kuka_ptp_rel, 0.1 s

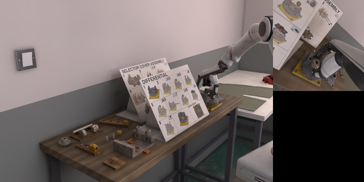R joints 33 40 79 30 48 -86, 723 -293 930, 1 0 -100, 97 23 1, 62, tips 21 25 177, 34 108 178, 9 108 178, -14 57 94, -31 55 84. Torso joints 515. Base. Camera -336 1007 1457, 77 -57 -29, -60 -80 -2

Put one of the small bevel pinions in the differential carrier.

PTP_REL {A1 -0.12, A2 -0.65, A3 -1.21, A4 -2.14, A5 1.79, A6 1.66}
GRIP(62.0)
